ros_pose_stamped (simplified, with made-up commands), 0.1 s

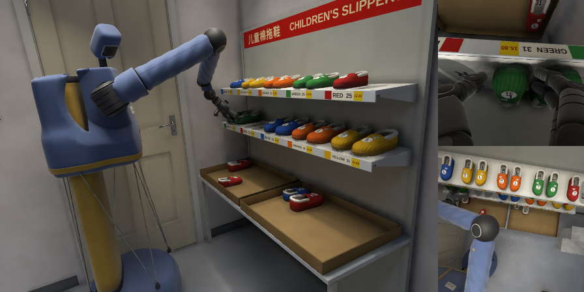R 826 191 418, 66 9 -74, -13 99 1, 88, tips 0 -56 176, 15 54 178, -15 54 178. Base. Camera 171 -1548 729, 27 93 -26, 95 -31 -9
pose: {position: {x: 0.8258, y: 0.1906, z: 0.4178}, orientation: {x: -0.059, y: 0.931, z: 0.027, w: 0.359}}
gripper: {position: 0.0878}
thumb: {thumb_x: 0.0000, thumb_y: -0.0564, thumb_z: 0.1763}
index: {index_x: 0.0152, index_y: 0.0538, index_z: 0.1781}
middle: {middle_x: -0.0152, middle_y: 0.0540, middle_z: 0.1780}
base: {forward: 0.0000, left: 0.0000, turn_left: 0.000}

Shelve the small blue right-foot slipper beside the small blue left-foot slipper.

pose: {position: {x: 0.7732, y: 0.1842, z: 0.4214}, orientation: {x: -0.060, y: 0.932, z: 0.024, w: 0.356}}
thumb: {thumb_x: 0.0000, thumb_y: -0.0563, thumb_z: 0.1763}
index: {index_x: 0.0152, index_y: 0.0543, index_z: 0.1780}
middle: {middle_x: -0.0152, middle_y: 0.0545, middle_z: 0.1780}
base: {forward: 0.0001, left: 0.0000, turn_left: 0.000}
